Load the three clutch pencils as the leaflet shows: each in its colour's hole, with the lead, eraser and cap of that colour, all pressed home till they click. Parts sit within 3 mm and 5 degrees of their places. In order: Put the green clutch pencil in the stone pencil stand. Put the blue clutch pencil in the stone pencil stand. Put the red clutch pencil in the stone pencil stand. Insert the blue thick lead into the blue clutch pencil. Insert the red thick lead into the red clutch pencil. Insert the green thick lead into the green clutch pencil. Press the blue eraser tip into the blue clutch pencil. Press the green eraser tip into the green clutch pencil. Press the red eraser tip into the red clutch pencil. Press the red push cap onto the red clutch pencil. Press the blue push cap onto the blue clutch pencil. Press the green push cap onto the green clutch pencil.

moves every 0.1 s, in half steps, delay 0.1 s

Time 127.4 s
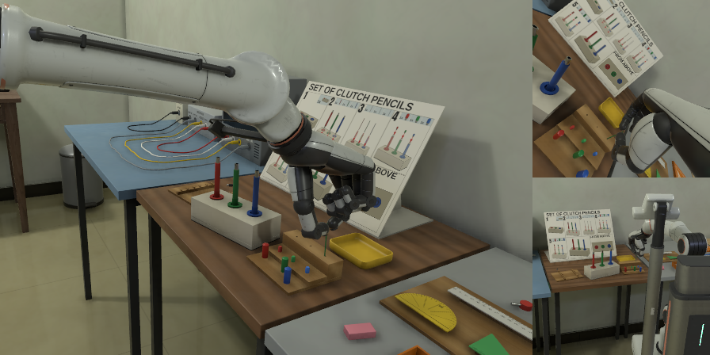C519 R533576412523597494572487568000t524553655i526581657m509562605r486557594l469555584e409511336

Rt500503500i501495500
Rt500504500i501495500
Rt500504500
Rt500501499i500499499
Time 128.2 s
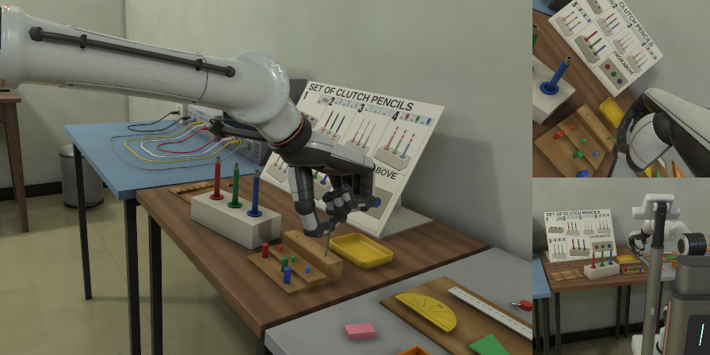C519 R533576412523597494572487568000t524557654i527574657m509562601r486557591l470556581e409511336

Rm500500497r500501497l500501497
Rm500500497r500501497
Rt500501500i500499500m500500499r500500499l500499500
Rt501500500i500499500m500500502r500499502l500499502
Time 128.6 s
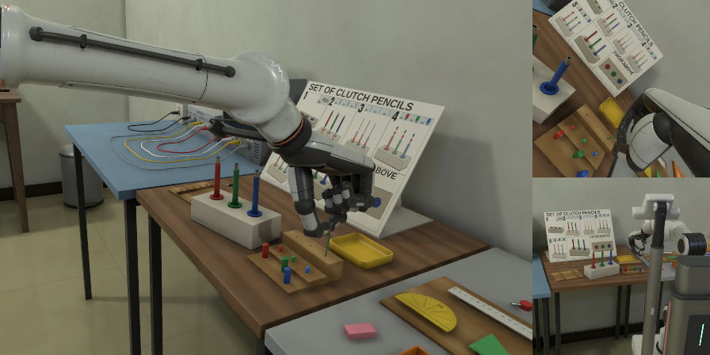C519 R533576412523597494572487568000t524557654i527574657m509562597r486558587l469557578e409511336

Rt500499500i500501500
Rt500498500i500502500r500500501l501500501
Rt500497500i500503500
Rt500494500i499507500m500500502r500500502l501500501
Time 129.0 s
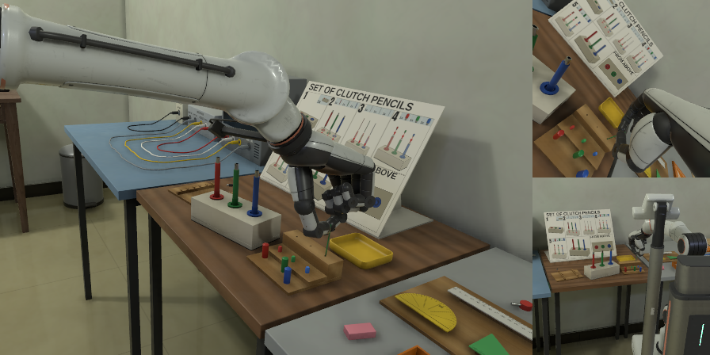C519 R533576412523597494572487568000t524555655i527576657m509562599r486557589l469556580e409511336

Rt500492500i499509500m500500503r500500503l500500502
Rt500495500m499500503r500500503l500500502
Rm499500503r500500503l500500502
Rm500500503l501500502
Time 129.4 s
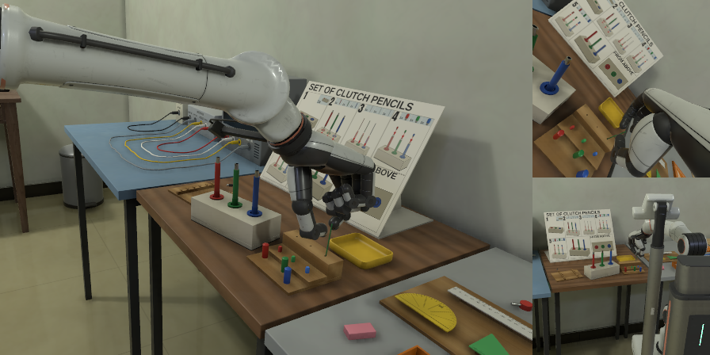C519 R533576412523597494572487568004t524548654i526585657m509562603r486557592l469556583e409511336

Rm500500502
Rl501499501
R501488498l500499501
R501470498
R500462496
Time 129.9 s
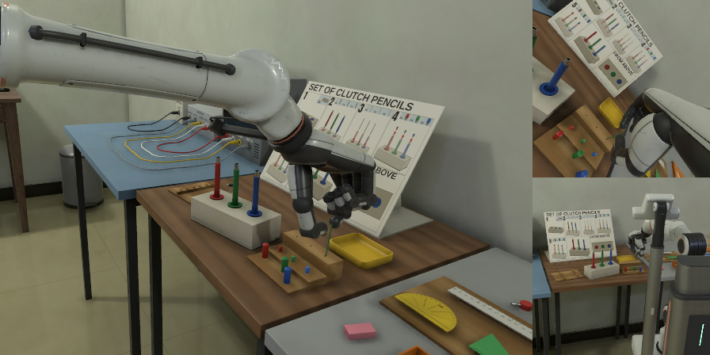C519 R533575412523597494572487568005t524548655i526585657m509562605r486557594l470555584e409511336

R499466491
R499484491
R500504494
R499512497
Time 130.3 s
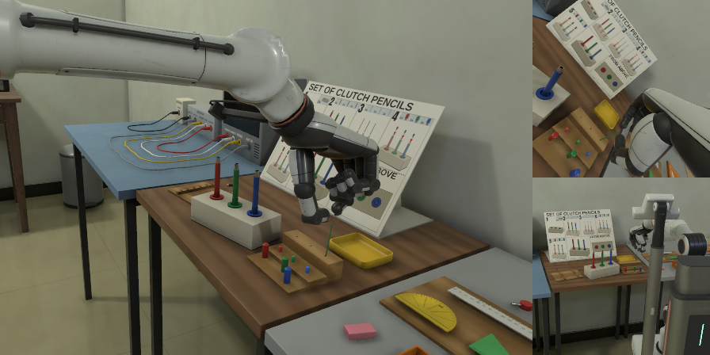C519 R533570411523597494572487568005t524548655i526585657m509562605r486557594l470555585e409511336

R499508497
hold
hold
R500498500
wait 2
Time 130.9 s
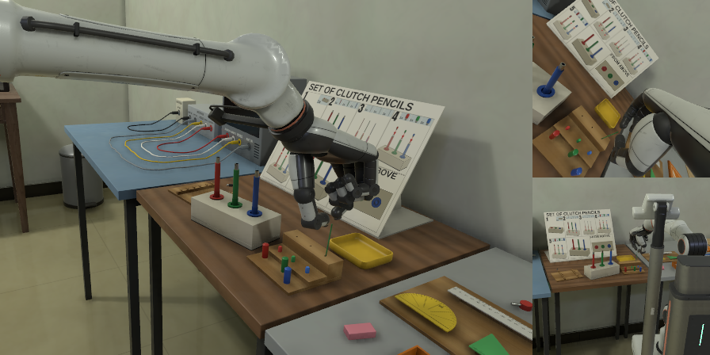C519 R533571411523597494572487568005t524548655i526585657m509562605r486557594l470555585e408511336

hold
R504510502
R509522504
R507526503
R503518499500502500500
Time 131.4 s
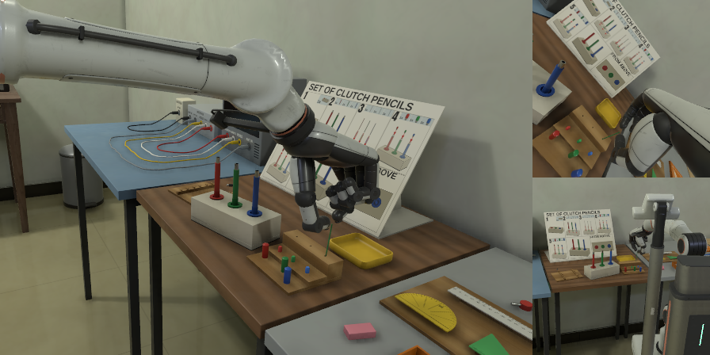C519 R534574411523597494572487568005t524548655i526585657m509562605r486557594l470555585e410511336

hold
R498502499
hold
hold
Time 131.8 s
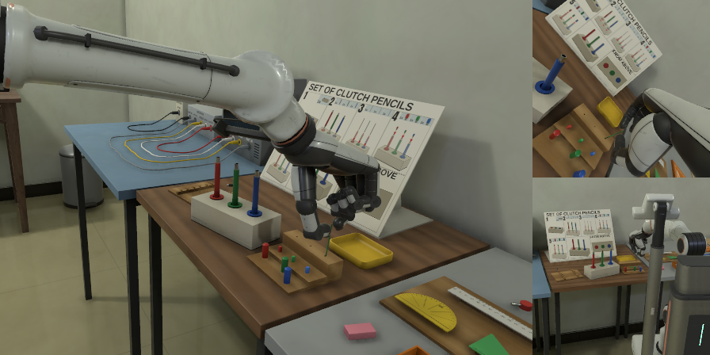C519 R534576411523597493572487568005t524548655i526585657m509562605r486557594l470555585e410511337

R501498498
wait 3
R501496498
R501494498
R499498497
R499502497
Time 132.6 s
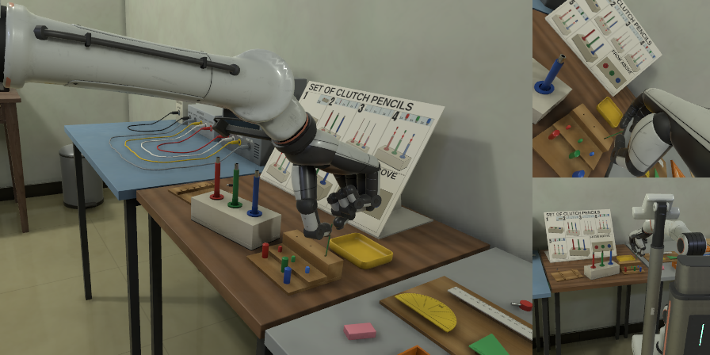C519 R535576411523597493572487568005t524548655i526585657m509562605r486557594l470555585e410511337

hold
R500500500
hold
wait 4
R499500497t500505500i500494499
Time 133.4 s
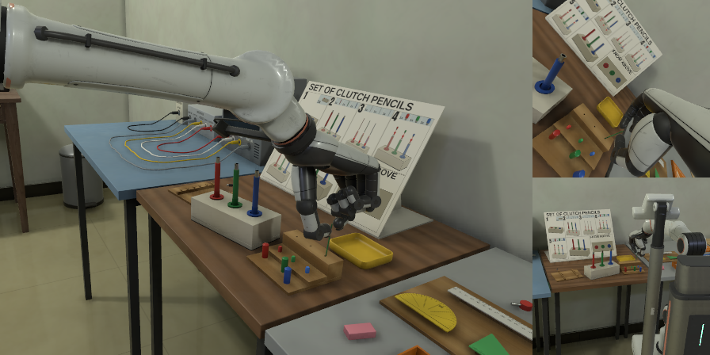C519 R534576411523597493572487568005t524548655i526585657m509562605r486557594l470555585e410511337

hold
Rt500504500i500495500
Rt500503500i501495500
Rt500503500i501495500
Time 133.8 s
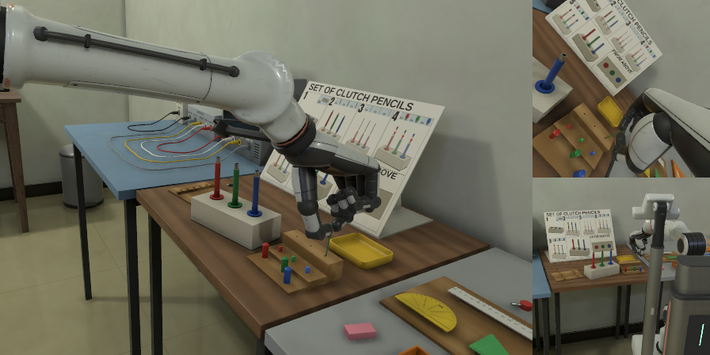C519 R534576411523597493572487568000t524553655i526580657m509562605r486557594l470555585e410511337

Rt500503500i501495500
Rt500504500i500496500
Rt500500499i500499499
Rt500501499i500497498m500500498r500501498l501501498
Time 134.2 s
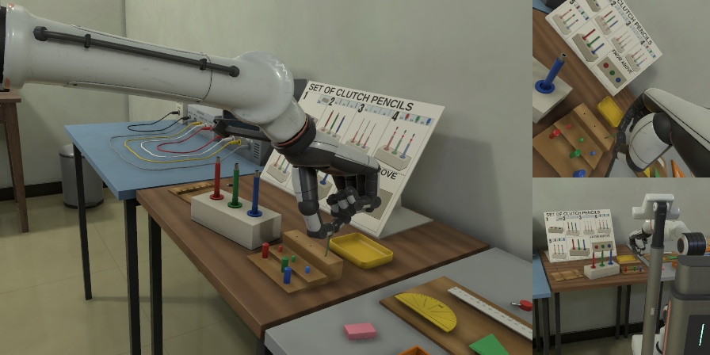C519 R534576411523597493572487568000t524556655i526576658m509562605r486557594l470555585e410511337

Rm500500495r500500496l501501496
Rt500503499r500500496
Rt501503499m500500495r500500496l500500496
Rm500500496r500500496l500501497
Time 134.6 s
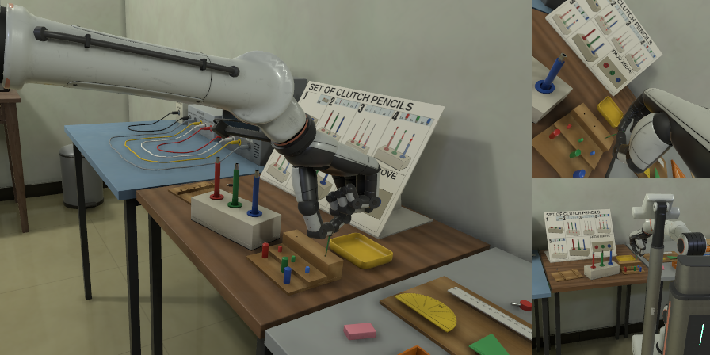C519 R534576411523597493572487568000t524556654i526575657m509562599r486557589l470556580e410511337

Rm500500496r500501496l500501497
Rm500501497l500501497
R500492500r499502498
R500478500
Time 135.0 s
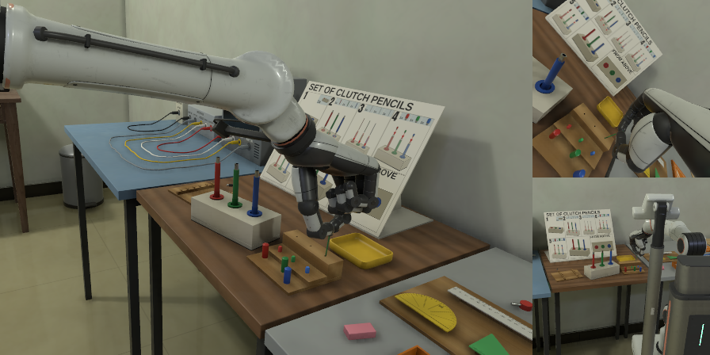C519 R534576411523597493572487568000t524556654i526575657m509563595r486558585l470558576e410511337

R498458499
R498436499
R493420506
R481408518
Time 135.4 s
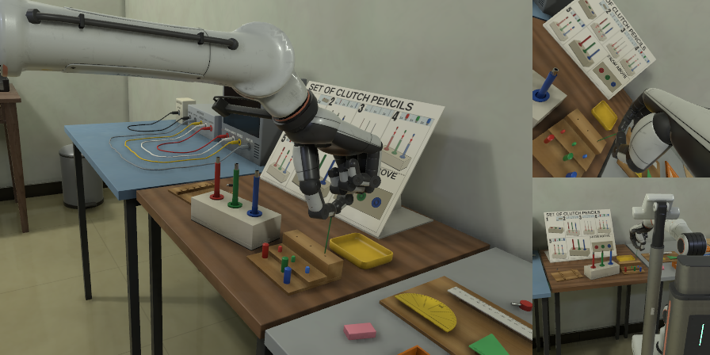C519 R534566412523597494572487568000t524556654i526575657m509563595r486559584l469558576e410511336

R471406529
R464406535
R454412543498498499500
R444428555
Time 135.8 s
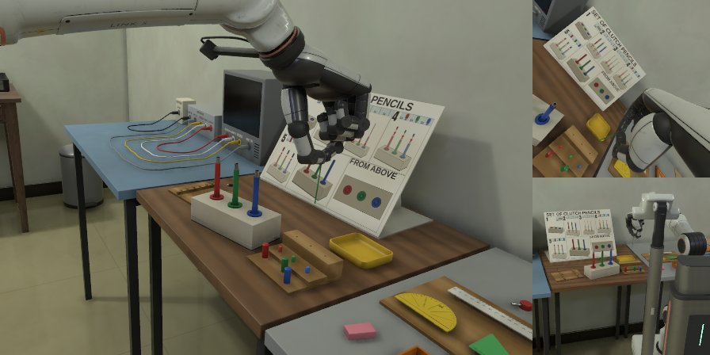C519 R528546418524597493572487568000t524556654i526575657m509563595r486559584l469558576e411511336

R434448564
R428470569
R423486574
R421496575
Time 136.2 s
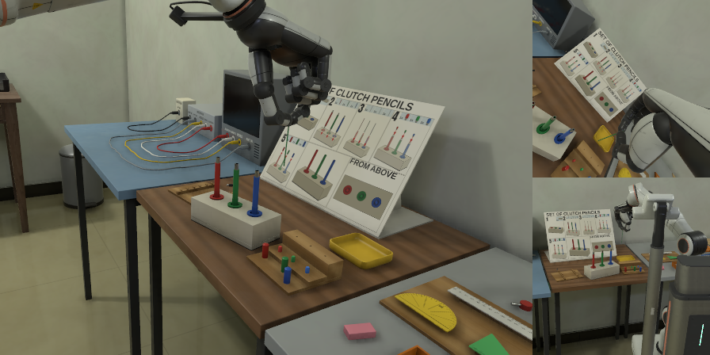C519 R513536432524597493572487568000t524556654i526575657m509563595r486559584l469558576e413511336

R424500572
R430500568
R443504554
R461510536
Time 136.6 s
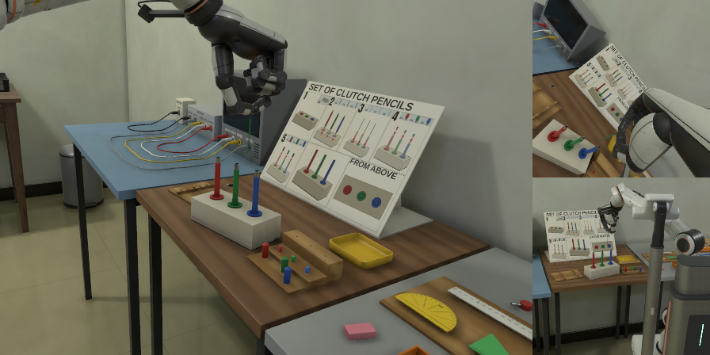C519 R497536448525597493572487568000t525556654i526575657m509563595r486559584l469558576e416511339

R480512517
R493518506
R497514501
R499506497
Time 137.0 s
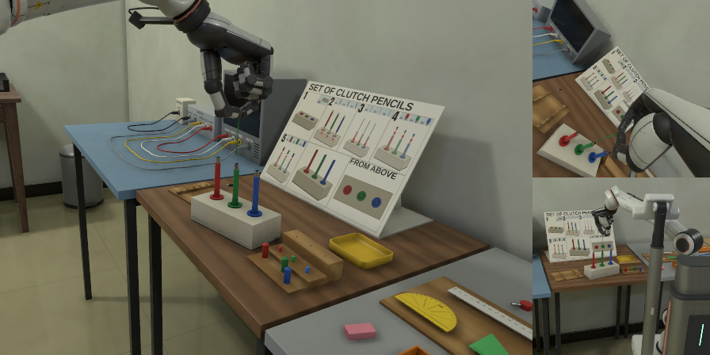C519 R493539452524597493572487568000t525556654i526575657m509563595r486559584l469558576e417511340

hold
hold
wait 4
R500498496
R499498493
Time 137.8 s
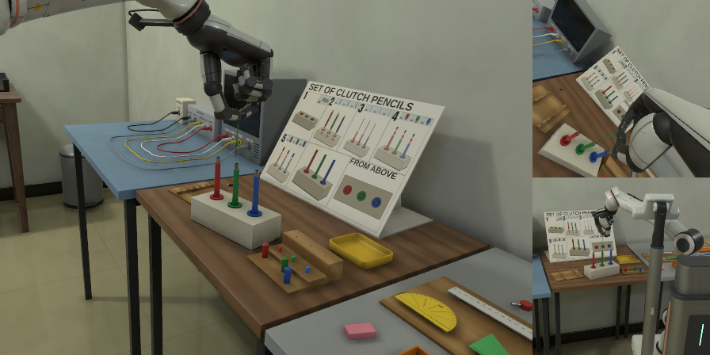C519 R493540452524597493572487568000t525556654i526575657m509563595r486559584l469558576e417511340

hold
hold
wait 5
R501504498
R501508498
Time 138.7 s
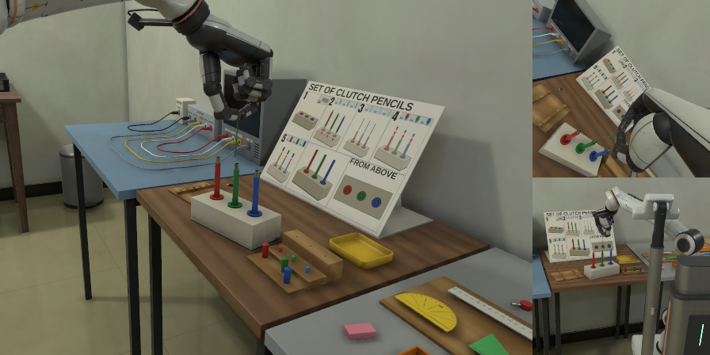C519 R493540452524597493572487568000t525556654i526575657m509563595r486559584l469558576e416511339

R499508497
R499506497
R501504498
R503504497
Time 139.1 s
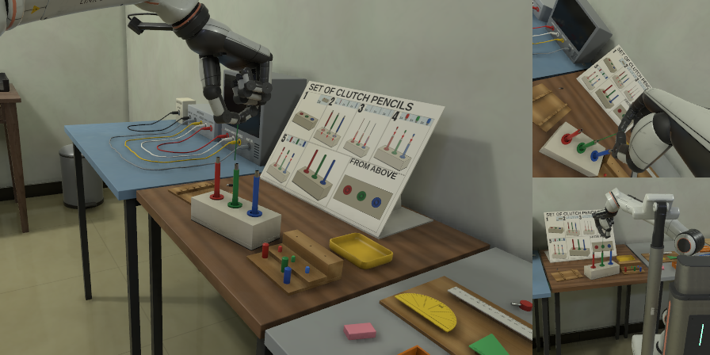C519 R493541452524597493572487568000t525556654i526575657m509563595r486559584l469558576e416511339

R503502497
R503502497
R503502499
R503502499
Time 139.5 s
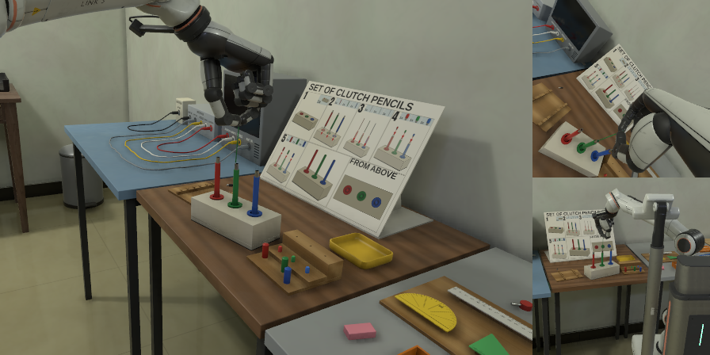C519 R493543452524597493572487568000t525556654i526575657m509563595r486559584l469558576e416511339

R503502497
R503504497
R503504497
R501506498
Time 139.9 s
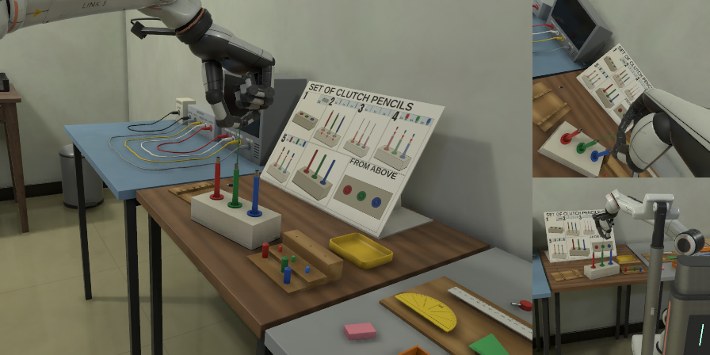C519 R494543452524597493572487569000t525556654i526575657m509563595r486559584l469558576e416511339

hold
hold
hold
R499504497
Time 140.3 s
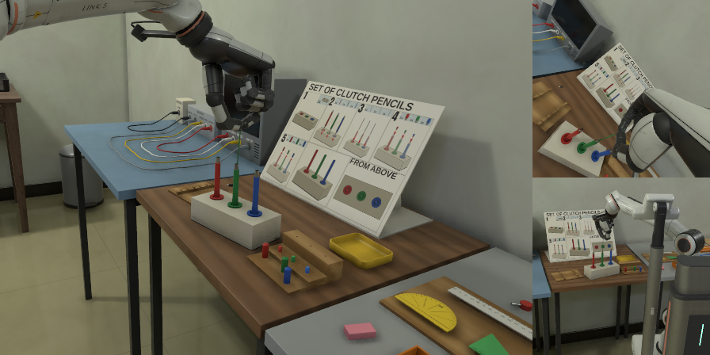C519 R494544452524597493572487569000t525556654i526575657m509563595r486559584l469558576e416511339

R499512497t499503499m500500499r500501499
R499520497
R498524499
R496532498
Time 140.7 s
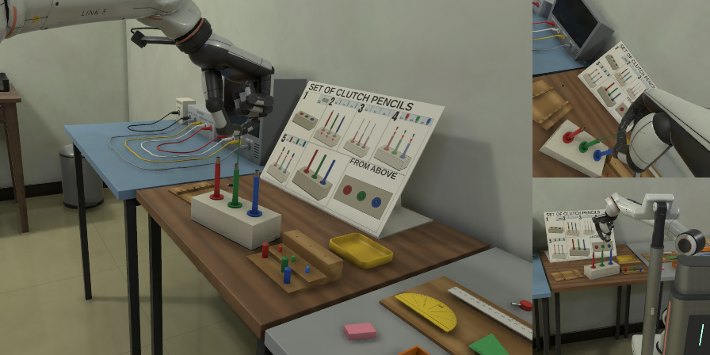C519 R494548452524597493572487568000t523556654i526575657m509563594r486560584l469558576e416511338

R498536499
R498536499
R498530499
R499524497
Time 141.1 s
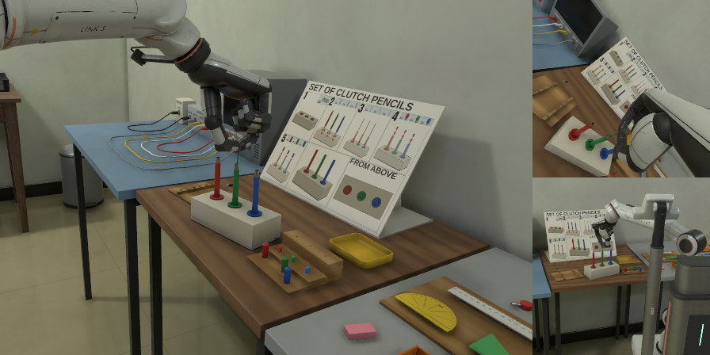C519 R493556452524597493572487569000t523556654i526575657m509563594r486560584l469558576e415511337

R499518497
R499510497
hold
hold
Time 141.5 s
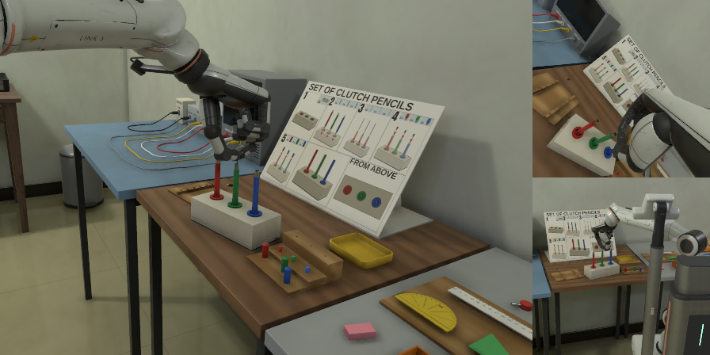C519 R493559452524597493572487569000t523556654i526575657m509563594r486560584l469558576e415511336

Rt501502499
Rt500501500i500499500
Rt500499500i500501500
Ri500501500
Rt500498500i500502500
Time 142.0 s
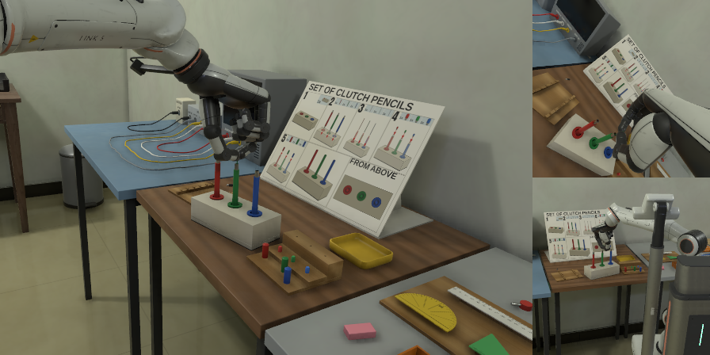C519 R493559452524597493572487569000t523555655i526576657m509563594r486560584l469558576e415511336

Rt500497500i500503500
Rt500494500i499507500m500500502r500499502l500500501
Ri499507500m500498505r500497504l500499502
Rt501497500m500499507r500498507
